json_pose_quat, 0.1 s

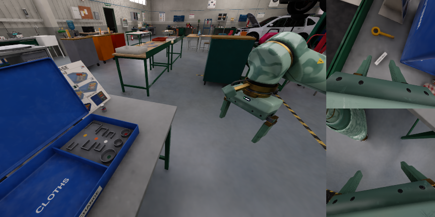R 392 -328 205, 0 0 -100, 98 18 0, 110. L 451 638 232, 44 -18 -88, -40 -92 -1, 50. Base. Head -15 36. Camera 191 -22 474, 78 -21 -59, -26 -97 0
{"right": {"position": [0.392, -0.328, 0.205], "rotation": [0.000, -0.640, -0.769, 0.000], "gripper": 0.110}, "left": {"position": [0.451, 0.638, 0.232], "rotation": [0.045, 0.950, -0.197, 0.238], "gripper": 0.050}, "base": [0.000, 0.000, 0.000], "head": [-0.262, 0.635]}

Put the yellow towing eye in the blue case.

{"right": {"position": [0.392, -0.327, 0.185], "rotation": [0.001, -0.640, -0.769, 0.000]}, "left": {"position": [0.451, 0.638, 0.212], "rotation": [0.046, 0.950, -0.197, 0.238]}}
